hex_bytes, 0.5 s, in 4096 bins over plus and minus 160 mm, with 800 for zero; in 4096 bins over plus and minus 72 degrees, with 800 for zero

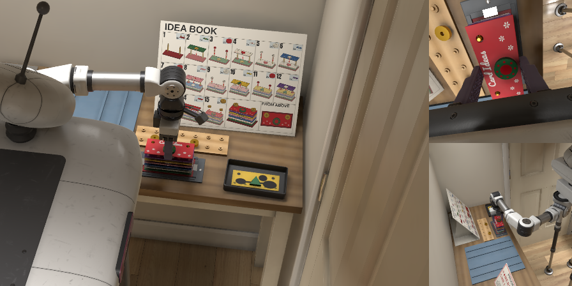R -24 1351 1386, 0 100 0, -9 0 -100, 57. Base. Camera 1434, 5 69 72, 100 -7 0

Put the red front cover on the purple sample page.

8017FE8378008008005CF800800800
